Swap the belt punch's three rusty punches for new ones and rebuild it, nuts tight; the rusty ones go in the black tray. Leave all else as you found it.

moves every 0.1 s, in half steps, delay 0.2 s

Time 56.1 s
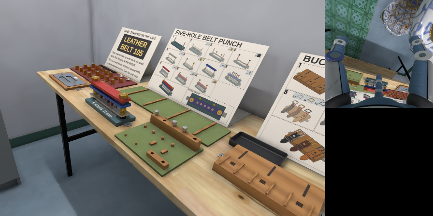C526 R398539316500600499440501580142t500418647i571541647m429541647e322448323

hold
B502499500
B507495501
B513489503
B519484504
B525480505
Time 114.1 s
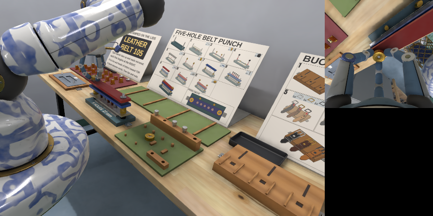C526 R438568448500600500452500412028t500478647i520511646m481511646e485498383

R500500500500618500500
R500498500500616500500t500499500i501500501m499500500e479466493
R500498500499616502500t500498500
R502500501499616502500t500498501i501500501
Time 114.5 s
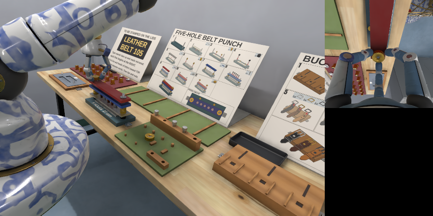C526 R438568448501600500401501483033t500476646i521513646m479512646e481490382

R500498500498616499500m499501501e474464495
R500498500498616499500i501501500
R500500500500616500500
R500498500500618500500e469468493
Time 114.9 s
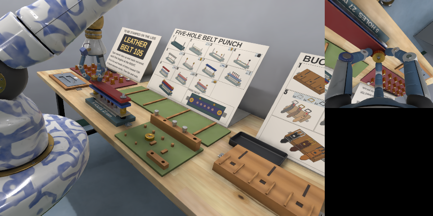C526 R437568448500600500426500567035t500474646i522513647m478512646e476482380

R500498500500616500500
R502500501500616500500
R500498500500616500500e465472496
R500498500500616500500
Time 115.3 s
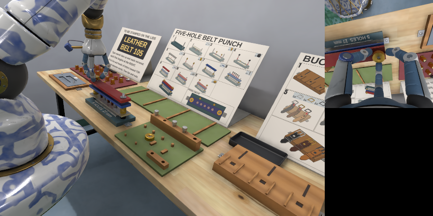C526 R438568448500600500506500600037t500474647i523513646m477513647e468475379

R500500500500616500500
R500500500500616500500e465478498
R500498500500616500500
R501498498500616500500t500503500i498499501m503498500
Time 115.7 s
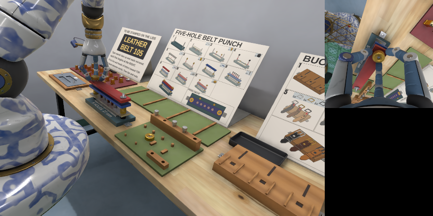C526 R437568448500600500588500548037t500474647i523513646m477513647e458468379

R500498500500616500500t500505500i496498501m505497500e468486499
R500500500500616500500t500505500i496498500m505497500
R502500501500616500500t500505500i495497500m505497500
R498498499500608500500t500503500i495497500m501499500
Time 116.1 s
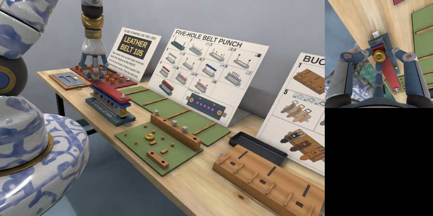C526 R437568448500600500596500472033t500476647i522513647m479512647e452465379

R500498500500566500500t500500499i495497500m501499499
R500500500500522500500t500505498i493496497m507494497
Rt500513494i484492491m517489491
Rt500517492i480490487m523486487
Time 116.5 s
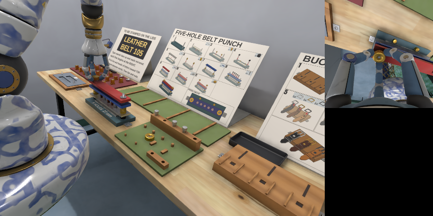C526 R437568448500600500552500415027t500479647i519510648m481512648e445462379

R500498500500490500500t500516493i480490488
R500498500500450500500m522488488e520506499
R501498498500406500500m522488487
R501498498500386500500t500516492i478490487m524487486
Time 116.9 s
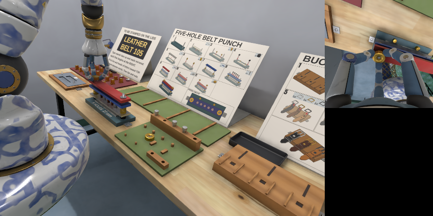C526 R438568448500600500553500415024t500481646i517509646m482510647e445462379

R501498498500384500500t500518491i476489485m526486484e536512500
R501498498500384500500t500520490i473488483m528484482
R501498498502384501500t500521489m528484481
R501498498502382501500e539520497
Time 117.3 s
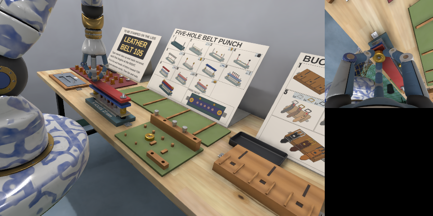C526 R437568448500600500598500479023t500481646i518509646m482510647e452465379

R501498498500382500500
R502498501500384500500
R500498500500384500500e542528502
R500498500500384500500
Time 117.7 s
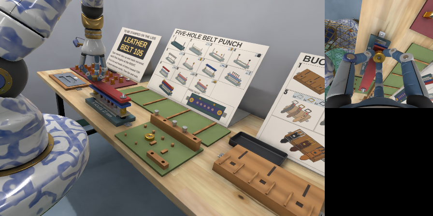C526 R437568448500600500577500564023t500481646i518509646m483510647e460469379

R500498500499384502500
R500498500501384503500e539534503
R500498500502384501500t500520490i472488483
R500498500500384500500e534536506
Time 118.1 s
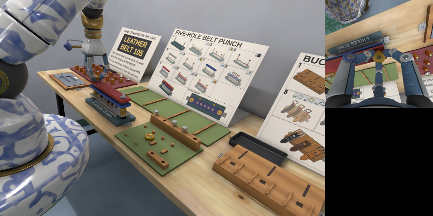C526 R437568448500600500487500599023t500481646i517509646m482510647e471477380

R500498500500382500500
R500498500499384502500e531538507
R497498501500384500500
R497498501502384501500m529485482e525538507
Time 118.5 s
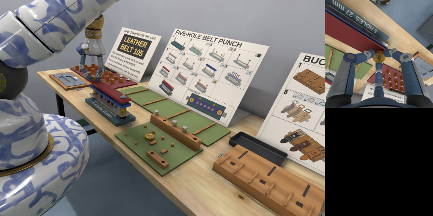C526 R438568448500600500420500561023t500481646i517510646m482510647e477483380

R498498499502384501500
R498498499500384500500e519538507
R496498499500382500500
R496498499500382500500
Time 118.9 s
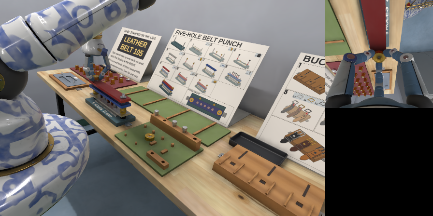C526 R438568448500600500403500476023t500481646i517510646m483511647e482491382

R496498499500384500500t500515493i478490488m522488487e514534509
R496498499500384500500t500505498i492496497m508496497
R497498497500400500500t500499500i501500500m499500500e511530506
R497498497500482500500t500499500i501501500m499500500
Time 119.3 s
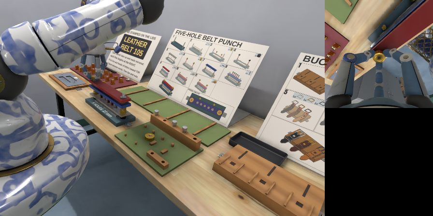C526 R438568448500600500458500409023t500481646i517510646m483511647e486499383

R498500499499570502500t500499499i501501499m499501499
R499500497498610499500t500499499i501502499m498501499e489470494
R501500498498618499500t500495500i503503500m495503500
R500498500500618500500t500495500i503503500m496502500e486466493
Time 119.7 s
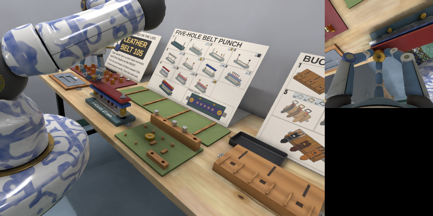C526 R438568448500600500473500404028t500479647i520511647m481511647e486500384

R500498500500616500500i503501500
R500500500498616499500t500499500e481464493
R498500499498616499500
R500498500500616500500e479464493
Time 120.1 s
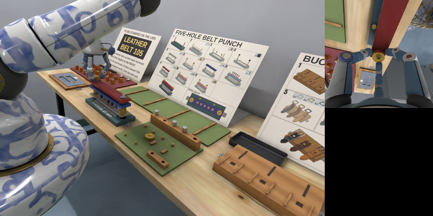C526 R438568448500600500408500462037t500473646i522514647m477513647e483493382

R500498500500616500500
R500500500500616500500e475466493
R500500500500616500500
R503498499500616500500
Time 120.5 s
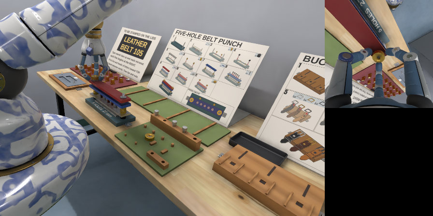C526 R437568448500600500413500549037t500474646i523513646m477514647e477484381

R502498501500616500500e469466493
R500498500500616500500
R500498500500616500500e465470496
R500498500500616500500
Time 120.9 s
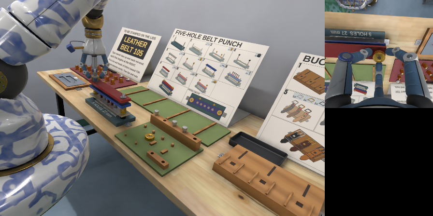C526 R438568448501600500483500599037t500474646i523513646m477514647e470476380

R500500500500618500500
R500500500500616500500e465476496
R500498500500616500500
R502498501500616500500
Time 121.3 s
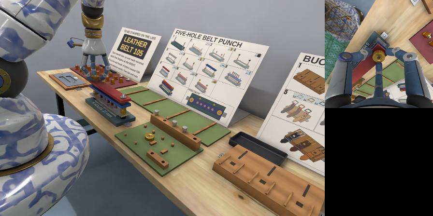C526 R438568448500600500567500574037t500474646i523513646m477514647e461470379

R500498500500616500500t500502500i498499500m502498500e467484499
R500500500500616500500t500505500i496498500m504497500
R501500498500616500500i496498500m504497500
R500498500500616500500t500505500i496498500m505498500
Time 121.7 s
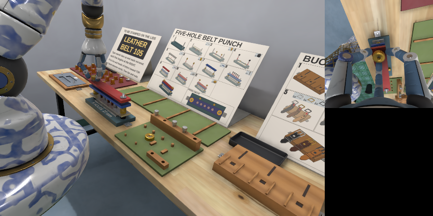C526 R437568448500600500600500493036t500474646i523513646m477513647e454466379

R500498500500606500500t500505500i496498500m505498500e474492501
R500500500500566500500t500502500i496498500m502499500
Ri498499500m502497499
Rt500509496i489494494m512492494
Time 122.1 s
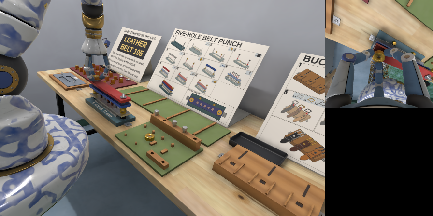C526 R437568448500600500559500419027t500479647i519511647m482512647e447463379

R500500500t500517492i480489488m521487488
R500500500500492500500t500516492m519487488
R500500500500450500500t500515493i482490490
R500498500501406498500
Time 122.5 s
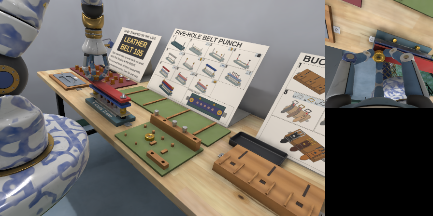C526 R437568448500600500551500414024t500480646i517510646m483511647e446463379

R500498500501386498500t500515492i482489489m520489488e534512500
R500498500500384500500t500517491i480487487m523488486
R501498498499384502500t500519490i477485485m526486484
R501498498500384500500t500520490m527486483
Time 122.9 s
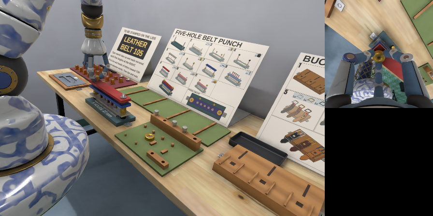C526 R437568448501600500595499469023t500481646i516510646m482510646e453465379

R501498498502384501500e540520500
R500498500502384501500t500520489i476485484
R500498500500384500500
R500498500500384500500e541528504
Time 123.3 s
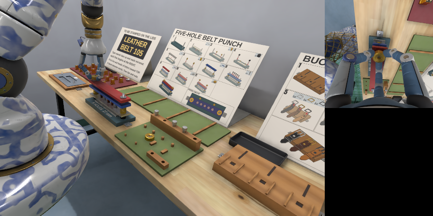C526 R437568448500600500589500545023t500481646i517510646m483510646e459468379

R500498500499382502500
R500498500499384502500
R500498500500384500500e537534503
R498498499502384501500
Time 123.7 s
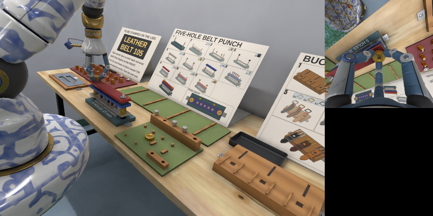C526 R438568448500600500520500598023t500481646i517510646m483510646e467474379

R498498499502384501500
R498498499500382500500e533538508
R498498499500382500500
R498498499500384500500
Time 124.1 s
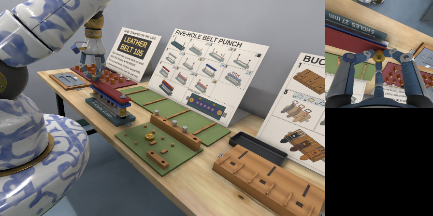C526 R438568448500600501436500577023t500481646i517510646m483510646e475481380

R498498499500384500500e525540507
R498498499500384500500
R498498499500384500500
R498498499500384500500e518538509
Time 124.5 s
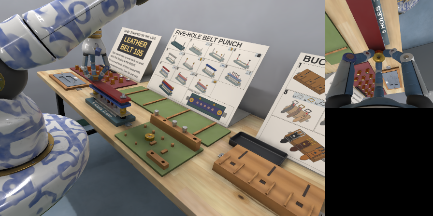C526 R438568448500600500400500498023t500481646i517510646m483510646e481490382

R498498499500382500500
R499498497500384500500e514536507
R498500499500384500500
R498500499499384502500
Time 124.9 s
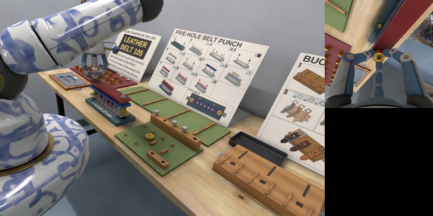C526 R438567448500600500440500420023t500481646i517509646m483510646e485497383

R498500499500384500500e511532506
R501498498502390501500
R498496499500432500500
R498494499500478500500
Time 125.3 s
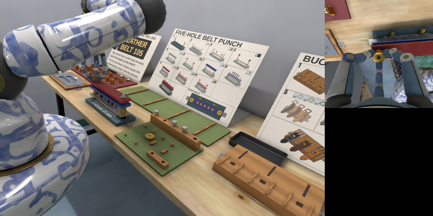C526 R438567448500600500524500403023t500481646i517509646m484510646e488505385

Rt500518492i478487487m522486486
Rt500519490i477486485m524485484
Rt500514494i483490491m518489490
Rt500517492i480488488m521488487
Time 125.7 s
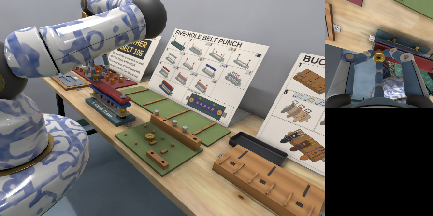C526 R438567448500600500552500415023t500481646i517509646m484510646e488506385

R500496500t500516492i481489489m520488488
R500484500t500515493i483490490m518489489
R501472496500504500500
R513466481500524500500e507482479
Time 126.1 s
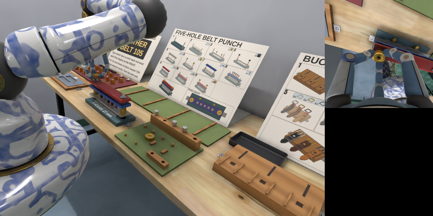C526 R438566448500600500552500414023t500480646i517509646m483510646e488506385

R529466461500548500500e520476456
R551476435500574500500t500517492i480488488m521488487e532468424
R568492412498594499500t500519490i478487486m523486485e540468393
R576498400497600501500t500521489i475486484m525485483e536468375
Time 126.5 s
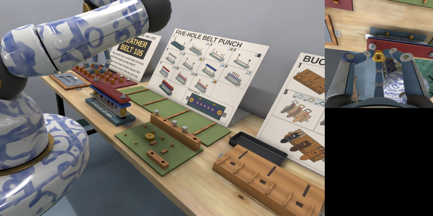C526 R442559442500600501528501404023t500480646i517509646m483510646e490502380

R579500399497602501500e527468367
R579500399497604501500e513470364
R577500398497604501500e498470363
R577500398496604501500e483470364
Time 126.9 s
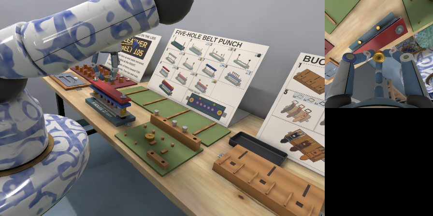C526 R459559420500600501453501412023t500481646i517509646m483510646e498495353

R576502400496602501500e470476370
R575518404498602499500e464484381
R571540409498604499500e460486398
R552570432497602501500e470488440
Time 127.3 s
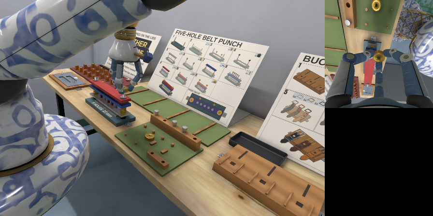C526 R475559397500600501404500472023t500481646i517509646m483510646e495489322

R531592460496594501500e491494484
R515586482496572499500e503498510
R505564493499548497500e507500517
R499532497501524498500
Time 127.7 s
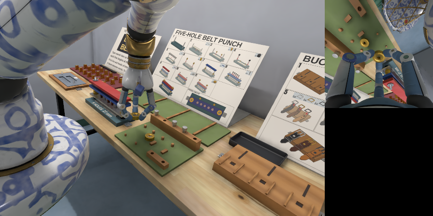C526 R485576384499600500410499544023t500481646i517509646m483510646e489487308

R500508500
R500500500t500518491i479487487m522487486
R499498502500500500500t500514494i483490491m518489490
R499502502
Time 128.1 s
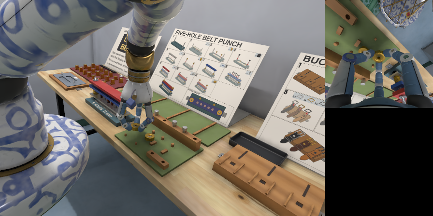C526 R486583384500600500418500558023t500481646i517509646m483510646e490487310

R501524503
R501544504t500515493
R501538503t500516492i482489489m519489489
R499522502t500518491i479488487m522487487
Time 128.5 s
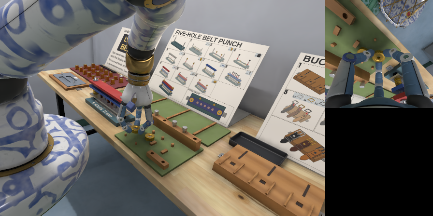C526 R486587384500600500418500558023t500480646i517509646m483510646e491488311

R498510499t500520489i477486485m524486484
Rt500519491i479487487m522487486
Rt500520490i477486486m524486485
Rt500521489i476486484m525485483
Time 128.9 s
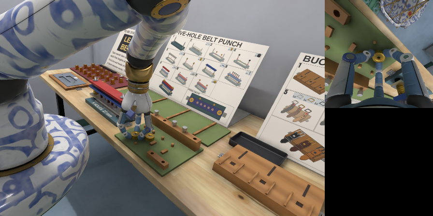C526 R486591385500600500418500558023t500480646i517509646m483510646e494491313

Rt500516493i481489489m520489489
R500500500t500505498i493496497m507496497
R500498500t500499500i501500500m499500500
Rt500499500i501501500m499501500
Rt500499500i501501500m499501500
Rt500498500i501501500m498501500
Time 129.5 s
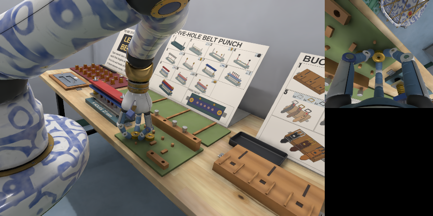C526 R486591385500600500418500558027t500478646i519510646m482511647e493490313

Rt500495500i504502500m495503500
Rt500494500i505503500m494503500
Rt500496500
R500496500m498501500
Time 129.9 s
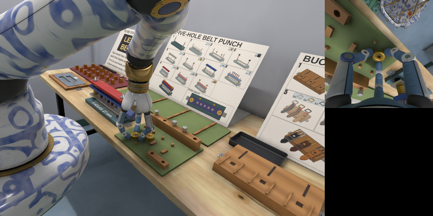C526 R486591385500600500418500558033t500475646i521512646m479513647e493490313

R500482500
R500464500e488488487
R500444500e481482481
R500428500e473474480
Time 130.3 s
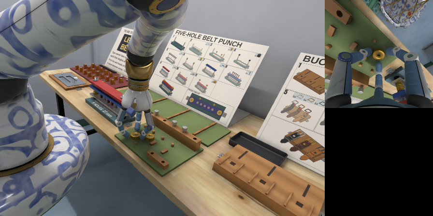C526 R486588385500600500418500558040t500472646i524514646m476514647e493489313

R499414502e470468478
R498412506e471470485
R492436516e486478503
R487466525
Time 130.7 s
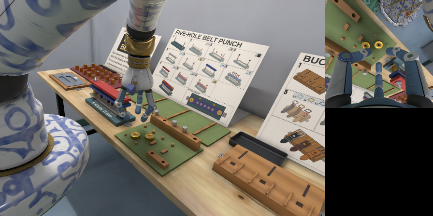C526 R485571385501600500418500558040t500472646i524514646m476514647e487484308

R491486520
hold
hold
hold
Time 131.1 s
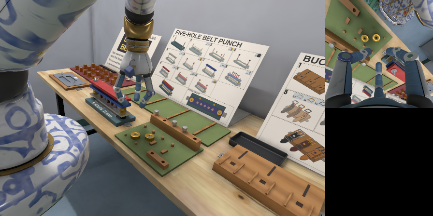C526 R483564389500600500418500558040t500472646i524514646m476514647e485480311

Rt500499500
Rt500492503i507504503m493504503
Rt500475505i522513505m478512505
Rt500460503i537522502m463521502
Rt500456497i539523497m461523497
Rt500469495i528516495m472516495
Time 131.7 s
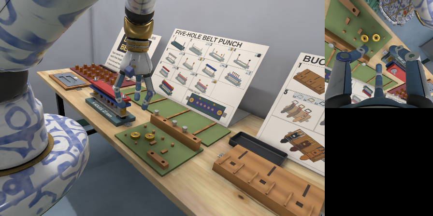C526 R483564389500600500418500558069t500457651i537521651m463521651e485480311

Rt500484496
hold
hold
R491496526500524500500t500504500i498499500m501499500
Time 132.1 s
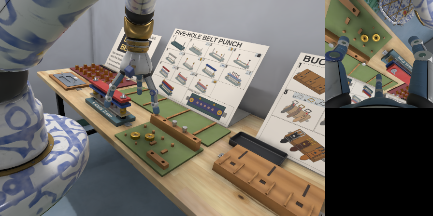C526 R483564389500600500418500558142t500419647i570540647m430540647e485480311

R478494556500550500500t500515500i493496500m507496500
R466496583498572499500t500513500i490494500m510495500
R460498594500584500500t500510499i490495499m509495499e480460610
R465500581502568501500t500505499i491495499m509495499e483476588
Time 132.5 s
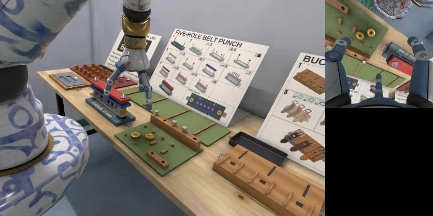C526 R480564397500600500436500577134t500428647i566538647m434538647e484476318

R476504555502544501500t500504500i490495500m509495500e489488560
R490506528503522499500t500504500i489494500m510494500
R497506508t500505500i489494500m511494500
Rt500507500i490494500m510494500
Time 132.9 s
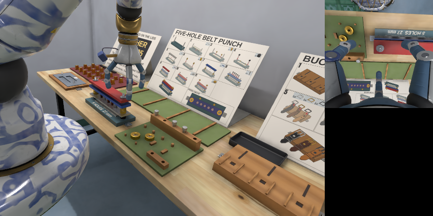C526 R474564413500600499476501597111t500436647i554531646m445532647e481470338

R500502500t500508500i489494500m510494500
Rt500508500i489494496m510494497
R500500500t500508500i490494493m510494494
Rt500508500i490494488m510494490
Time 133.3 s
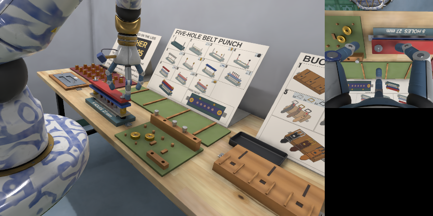C526 R473565413500600500477500597086t500444647i541524646m457525647e481470339

Rt500509500i490494490m511494489
Rt500511494i490494493m510494492
Rt500512490i491495497m510494495
Rt500512488i498499499
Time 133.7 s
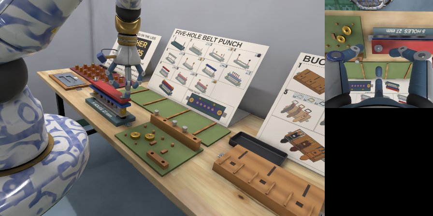C526 R473565413500600500476500597058t500454646i528516635m471517635e481470339

Rt500512491i497498499m504498499
Rt500509495m502499500
Rt500507498
Rt500504500i500499500
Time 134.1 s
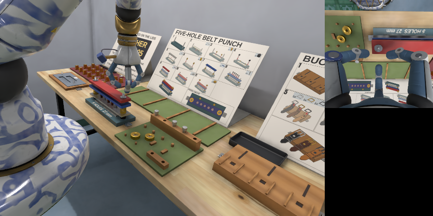C526 R473565413500600500476500597037t500470634i522513633m479512632e481470339

R499506497t500496502i496497498m505497498
R491528490t500502500i499500500m501500500
R488544485m499500500
R493534491i501501501
